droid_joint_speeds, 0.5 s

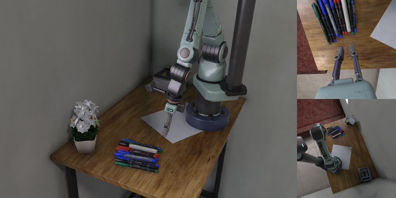R joints -42 25 10 129 15 24 73, 226 204 114, 15 -8 -99, -47 -88 0, 14. Camera 463 1002 661, -19 -86 -47, -98 21 2

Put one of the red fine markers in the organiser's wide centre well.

[-0.01, 0.05, 0.01, 0.02, 0.01, -0.06, 0.03, 0.86]
